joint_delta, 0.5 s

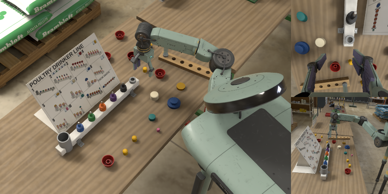R joints 54 107 -81 91 -73 98 -65, 752 -50 130, 0 0 -100, 96 27 0, 76. Torso joints 590. Base. Camera -265 661 1528, 50 -35 -79, -58 -82 0

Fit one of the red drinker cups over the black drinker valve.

R574452464470446476382500 B500500500
